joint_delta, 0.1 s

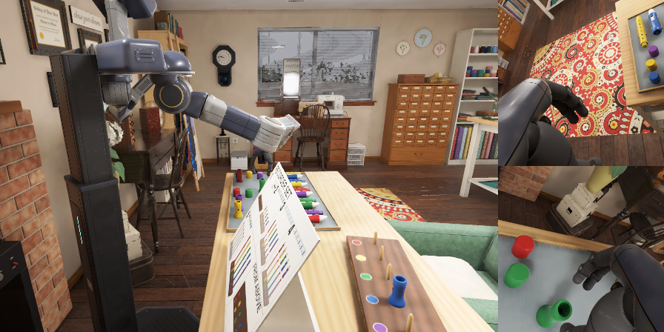R joints 40 67 -83 61 104 -82 -88, 511 -168 100, 0 0 -100, -26 97 0, 48, tips 15 15 124, 24 78 126, 7 78 126, -10 40 66, -21 39 60. L joints 64 71 -52 115 73 -97 17, 442 250 331, 0 0 -100, -94 34 0, 49, tips 15 -15 124, 24 -79 125, 6 -79 125, -10 -40 66, -22 -39 59. Torso joints 676. Base. Camera -404 -1007 496, 68 68 -29, 71 -71 -1

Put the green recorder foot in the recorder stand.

R499498500498499501499493t500505500i500495500m500495500r500500500l500500500 L500500500500500500500501t500500500i500500500m501500500r500500500l500500500 B500500500
